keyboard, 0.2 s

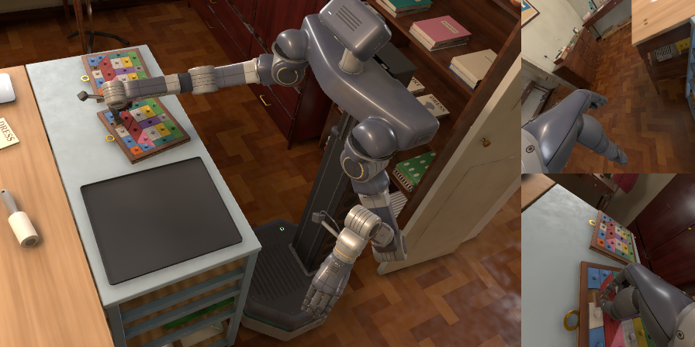R -340 1225 1254, 0 100 0, -12 0 99, 2, tips 15 34 124, 16 58 126, 7 45 65, -10 41 58, -21 41 52. L 308 1126 574, 0 100 0, 54 0 84, 96, tips 15 12 123, 21 -106 124, 4 -106 125, -13 -107 122, -28 -104 102. Base. Camera 1296, 11 75 65, 99 -14 0

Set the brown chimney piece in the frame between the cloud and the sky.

R> a7 f6 w7 e3 x2
